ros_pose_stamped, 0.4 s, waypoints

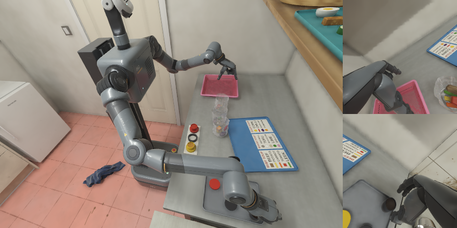R 689 -458 91, 0 1 -100, 100 -4 0, 53, tips 17 12 124, 27 81 125, 6 82 124, -13 40 67. L 567 297 188, 0 0 -100, -98 -18 0, 69, tips 17 13 122, 29 -101 125, 6 -44 75, -13 -40 66. Base. Camera 503 -676 780, -27 67 -69, 96 25 -13
right_pose: {position: {x: 0.6889, y: -0.4579, z: 0.0909}, orientation: {x: -0.720, y: -0.694, z: -0.003, w: 0.004}}
right_gripper: {position: 0.0530}
right_thumb: {thumb_x: 0.0170, thumb_y: 0.0120, thumb_z: 0.1238}
right_index: {index_x: 0.0267, index_y: 0.0811, index_z: 0.1248}
right_middle: {middle_x: 0.0056, middle_y: 0.0818, middle_z: 0.1242}
right_ring: {ring_x: -0.0131, ring_y: 0.0403, ring_z: 0.0667}
left_pose: {position: {x: 0.5668, y: 0.2968, z: 0.1877}, orientation: {x: -0.767, y: 0.641, z: -0.001, w: 0.002}}
left_gripper: {position: 0.0690}
left_thumb: {thumb_x: 0.0168, thumb_y: 0.0129, thumb_z: 0.1218}
left_index: {index_x: 0.0285, index_y: -0.1011, index_z: 0.1251}
left_middle: {middle_x: 0.0056, middle_y: -0.0440, middle_z: 0.0746}
left_ring: {ring_x: -0.0131, ring_y: -0.0404, ring_z: 0.0663}
base: {forward: 0.0000, left: 0.0000, turn_left: 0.000}

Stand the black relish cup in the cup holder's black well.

right_pose: {position: {x: 0.6978, y: -0.4695, z: 0.0907}, orientation: {x: -0.724, y: -0.690, z: -0.001, w: 0.000}}
right_gripper: {position: 0.0529}
right_thumb: {thumb_x: 0.0172, thumb_y: 0.0121, thumb_z: 0.1237}
right_index: {index_x: 0.0264, index_y: 0.0809, index_z: 0.1248}
right_middle: {middle_x: 0.0056, middle_y: 0.0819, middle_z: 0.1243}
right_ring: {ring_x: -0.0133, ring_y: 0.0403, ring_z: 0.0662}
left_pose: {position: {x: 0.5664, y: 0.2970, z: 0.1879}, orientation: {x: -0.767, y: 0.641, z: -0.001, w: 0.002}}
left_gripper: {position: 0.0692}
left_thumb: {thumb_x: 0.0169, thumb_y: 0.0132, thumb_z: 0.1221}
left_index: {index_x: 0.0288, index_y: -0.1051, index_z: 0.1239}
left_middle: {middle_x: 0.0056, middle_y: -0.0440, middle_z: 0.0747}
left_ring: {ring_x: -0.0132, ring_y: -0.0403, ring_z: 0.0663}
